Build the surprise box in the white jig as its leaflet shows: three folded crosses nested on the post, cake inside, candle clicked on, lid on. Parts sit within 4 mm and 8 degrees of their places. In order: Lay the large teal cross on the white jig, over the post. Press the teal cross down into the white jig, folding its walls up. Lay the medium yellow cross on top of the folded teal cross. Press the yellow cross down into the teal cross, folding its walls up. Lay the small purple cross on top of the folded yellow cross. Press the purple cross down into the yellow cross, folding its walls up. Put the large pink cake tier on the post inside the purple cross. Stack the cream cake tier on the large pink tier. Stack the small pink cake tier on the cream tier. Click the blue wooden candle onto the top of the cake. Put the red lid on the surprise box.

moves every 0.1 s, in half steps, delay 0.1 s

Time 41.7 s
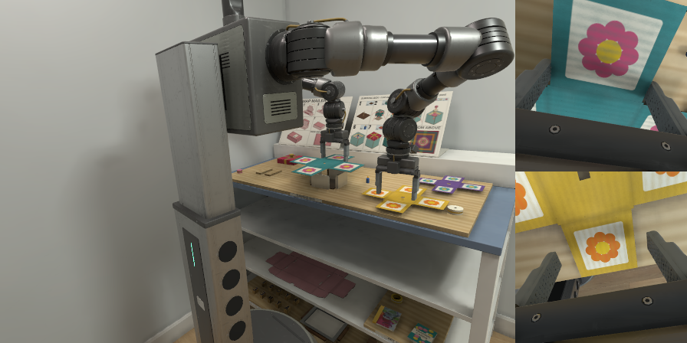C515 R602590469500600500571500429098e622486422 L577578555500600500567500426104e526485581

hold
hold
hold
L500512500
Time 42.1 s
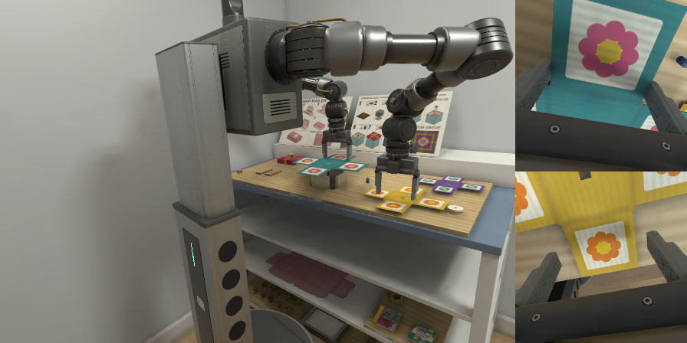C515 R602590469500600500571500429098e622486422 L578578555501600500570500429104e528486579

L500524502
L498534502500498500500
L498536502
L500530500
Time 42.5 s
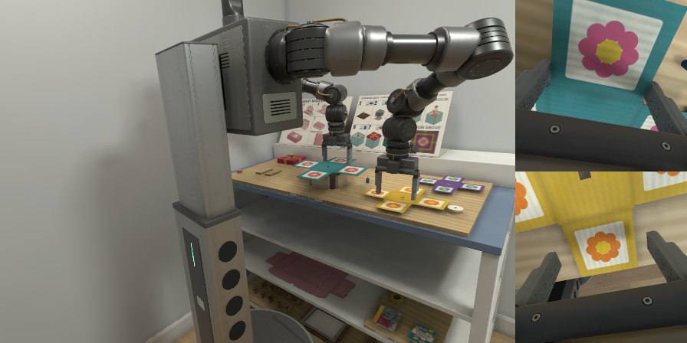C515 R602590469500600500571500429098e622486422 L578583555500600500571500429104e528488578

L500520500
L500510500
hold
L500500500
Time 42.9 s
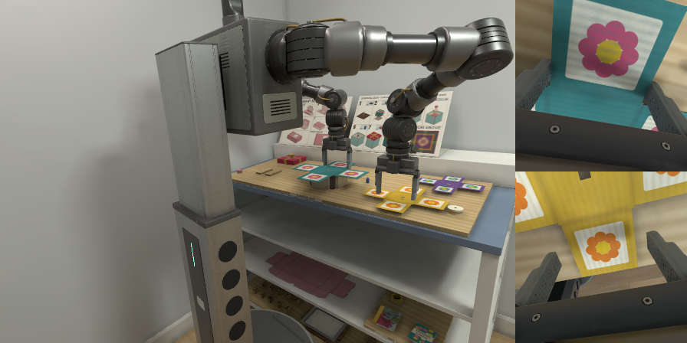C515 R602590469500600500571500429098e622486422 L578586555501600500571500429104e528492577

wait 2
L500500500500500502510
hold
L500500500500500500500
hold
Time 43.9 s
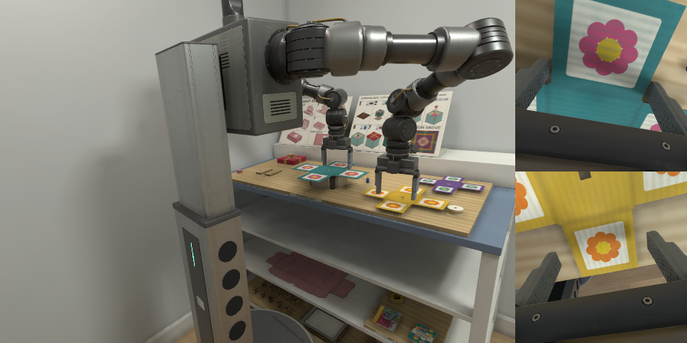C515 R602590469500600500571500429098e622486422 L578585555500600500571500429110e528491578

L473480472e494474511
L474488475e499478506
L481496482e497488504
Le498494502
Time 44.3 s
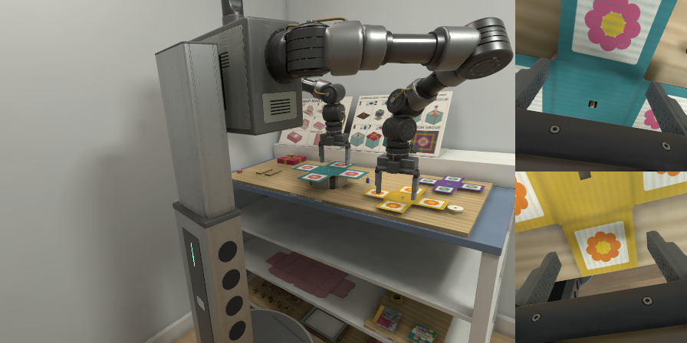C515 R602590469500600500571500429098e622486422 L574580550501600500571500429110e527486580

hold
hold
hold
R500520500 L485500485500500500460
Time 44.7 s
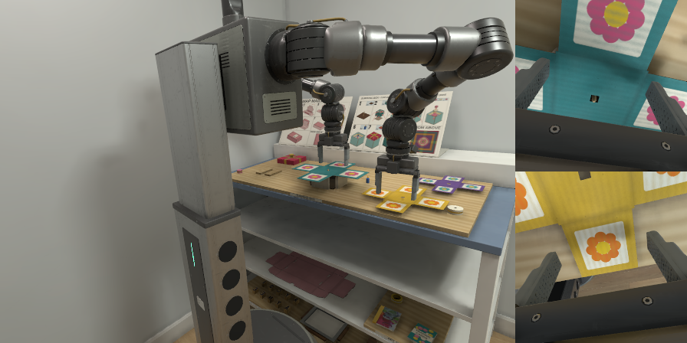C515 R602590469500600500571500429098e622486422 L573581549500600500571500429110e527485580

R500540500 L471502468500500500460
R500546500 L463514460500502502460
R500538500 L466524465500500502460
R500522500 L478532477500500500460
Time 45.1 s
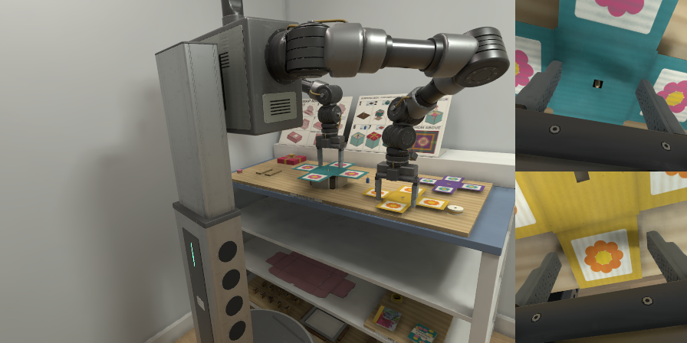C515 R602596469500600500571500429098e621490423 L568582544500600500570500429077e527486580

L490534490500500500470
L498534500
L496542501
L496556501
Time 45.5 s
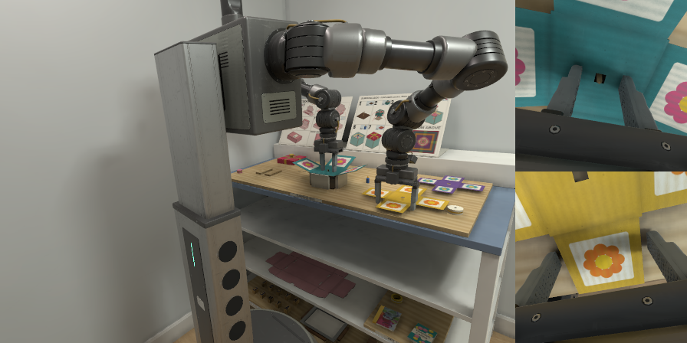C515 R602598469500600500571500429098e621492423 L566586542500600500571500429043e527490579

R504502503500502500500 L498562502
L498562502
R502500502500500500500 L500542500
R498498500 L500524500
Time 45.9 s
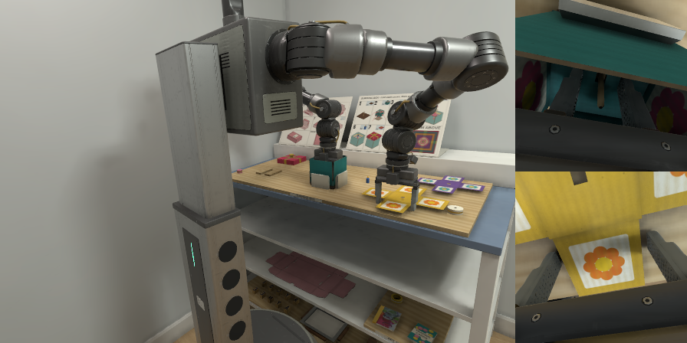C515 R602599469500600500570500429098e621493423 L566596542499600500571500429040e527496578

L498516498
hold
hold
hold
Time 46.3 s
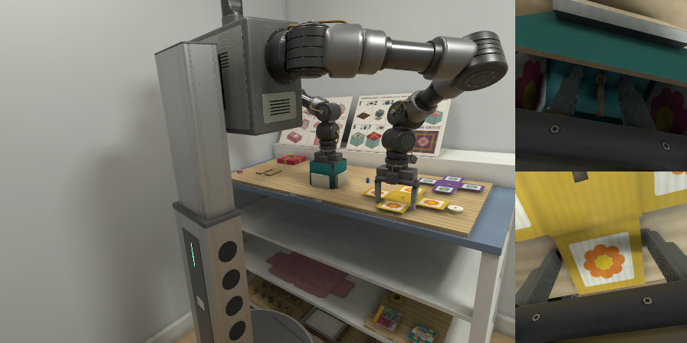C515 R602598469500600500570500429098e621493423 L566598542500600500571500429040e527499577

hold
hold
L500500500
hold
hold
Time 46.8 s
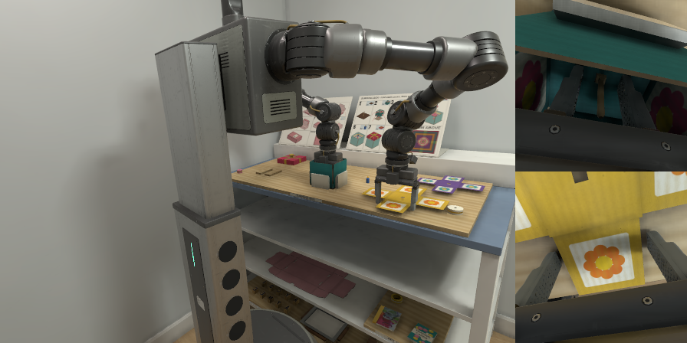C515 R602598469500600500570500429098e621493423 L566598542500600500571500429040e527499577

hold
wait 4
R500500500500500500478 L500500500500500500510
hold
hold
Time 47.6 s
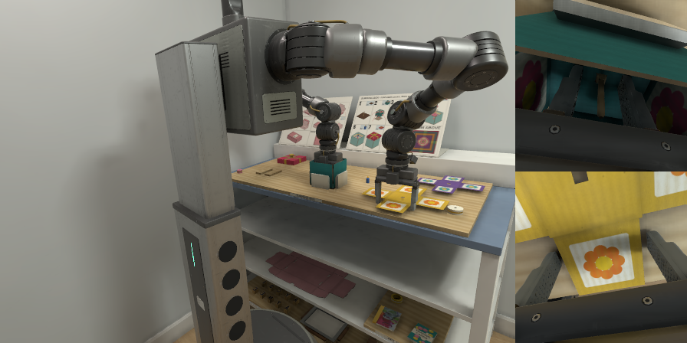C515 R602598469500600500570500429098e621493423 L566598542500600500571500429049e527499577

hold
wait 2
L500496500
R500500500500500500490 L500482500
L500456500
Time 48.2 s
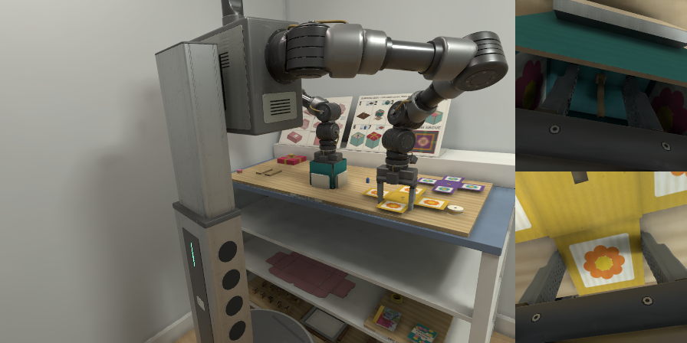C515 R602598469500600500570500429084e621493423 L566598542500600500571500429050e527499577

L500412500
L498384500
L498380500e504402513
R500496500 L499396504e500402508
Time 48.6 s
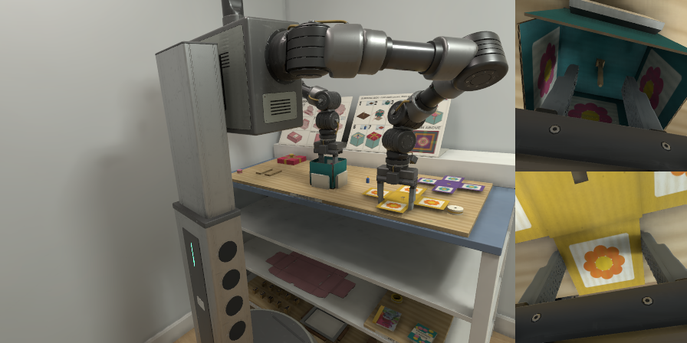C515 R602598469500600500570500429083e621492423 L566584542500600500571500429050e526489580

R500480500 L504424511500502500500e496424509
R500454502500498500500 L510454524500508498500
R496420511500494500500 L521486559501522494500
R491394525500484500500 L537506595502534490500
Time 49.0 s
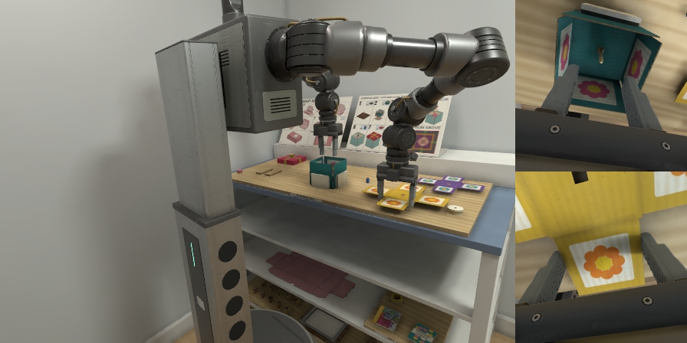C515 R602595469500600500571500429083e621489423 L567568544501600500569499428050e526474582

R480390551498464500500 L546524619502540488500
R468402579498442500500 L551534628503542486500
R458428604498422500500e493442611 L550540630505544485500
R453448617500410500500e479452630 L552544630505544485500
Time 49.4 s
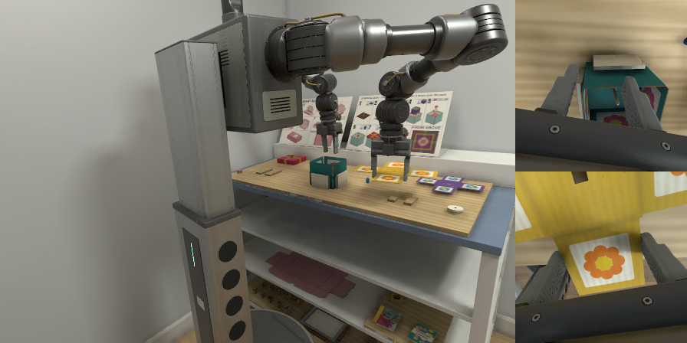C515 R599575478500600500585500447083e622477430 L575571564508600500549496413050e521475589

R452468625500406500500 L551546628507544483500
R451480627500406500500 L550546622509542483500
R449490629500404500500 L544548608509538485500
R450498623500406500500e446492624 L536546586508530489500
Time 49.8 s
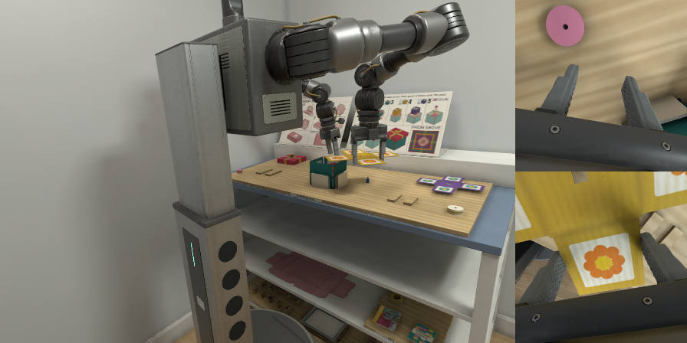C515 R589567502500600500600500507083e617470455 L585580589518598500521497402050e518481592

R457504610500416500500e445494608 L524538555505520493500
R464506591502432500500e449496586 L513528529503510494500
R473504564502452500500e465502556 L504516509
R485502538502470500500e478498532 L502506500
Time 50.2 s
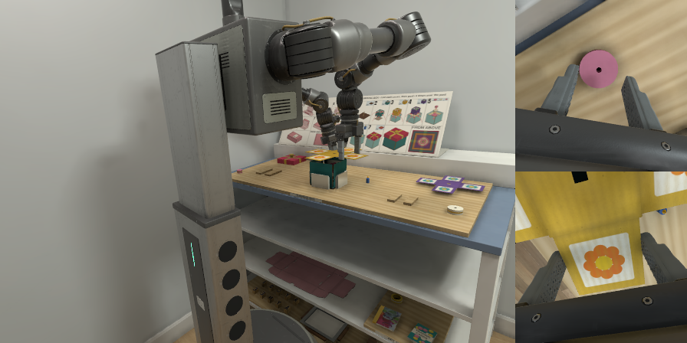C515 R581567524500600499580500560083e606469477 L590588602523597500505499400050e520489589

R493500517502486500500e489498514
Re497500504 L500500498502500500500
hold
R500500498500500500500
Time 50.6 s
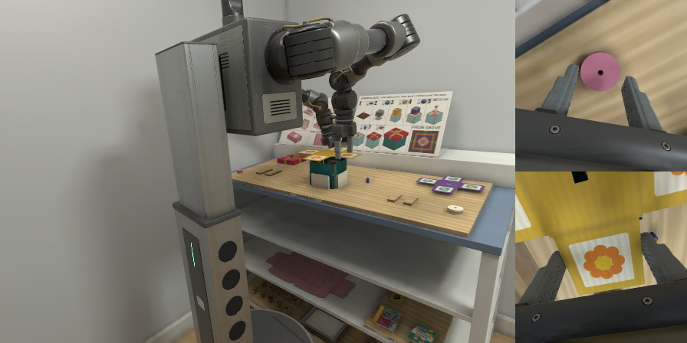C515 R578567529500600500571500570083e603468482 L590588602524597501505500400050e520490589

L500502500500500500514
R500510498
R500526498
R500536498
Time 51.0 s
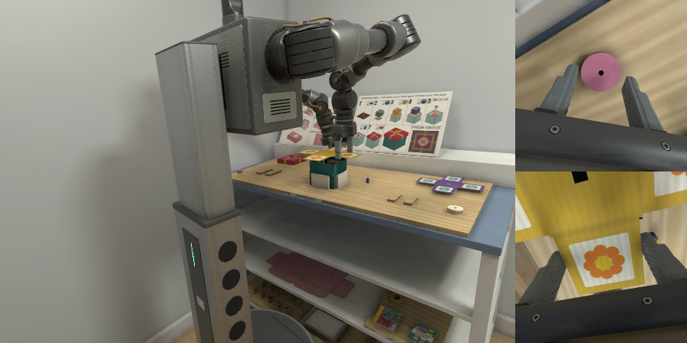C515 R578568529500600500571500570083e604469482 L590589602524597501505500400058e520490589

R500536500
R500524500
hold
hold
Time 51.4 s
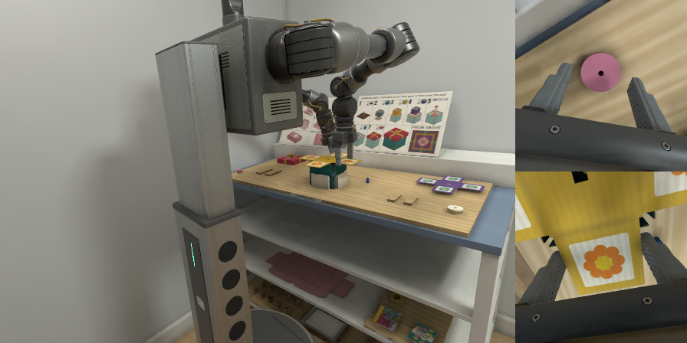C515 R579574529500600500571500570083e604474482 L591589602524597501505500400064e520490589

hold
R500500500
R500500500500500500510
R500500500500500500507
hold
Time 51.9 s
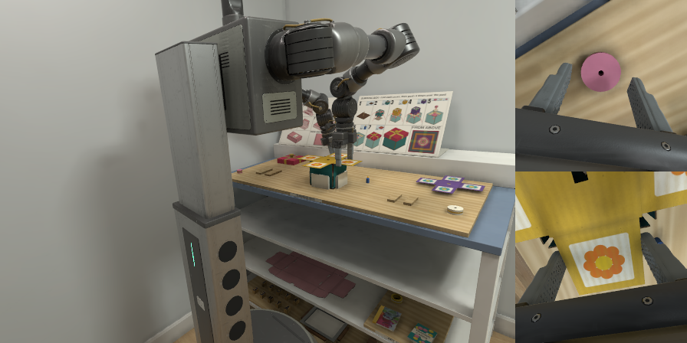C515 R579575529500600500571500570083e604474482 L591589602524597501505500400064e520490589

hold
R500496500
R500484500
R495472503
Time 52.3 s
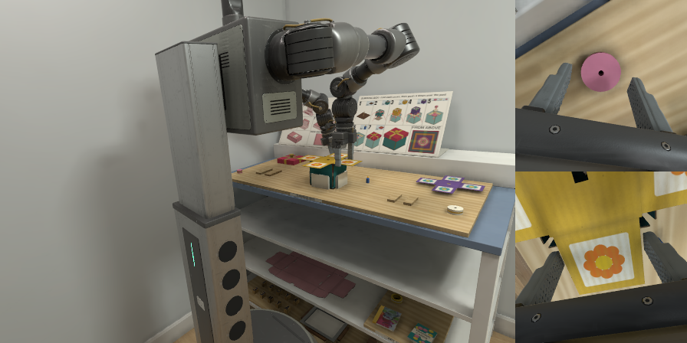C515 R579574529500600500571500570090e604474482 L591589602524597501505500400064e520490589

R483470515
R472476527
R472486529
R477494522
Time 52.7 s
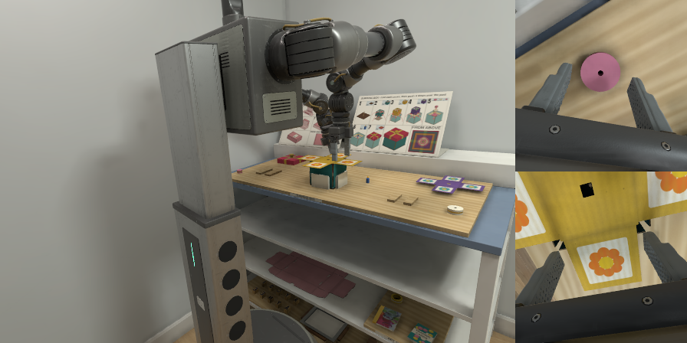C515 R575569532500600500571500570090e602471484 L591589602524597501505500400064e520490589

R488498512
L500498498
hold
hold
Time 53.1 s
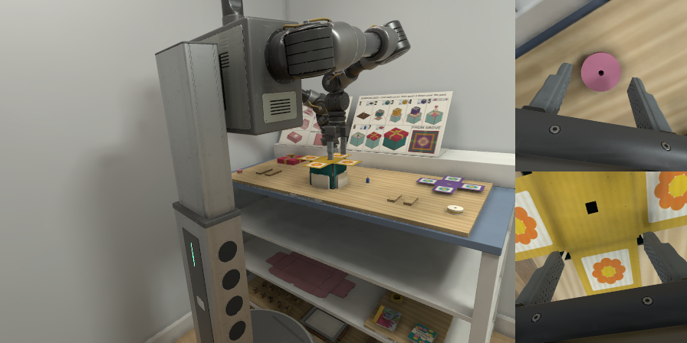C515 R573569534500600500571500570090e599471487 L591588602524597501505500400064e520490589

R498500502500500500460
R485500515500500500460
R472502529500500500460
R462512538500500500460e462506542
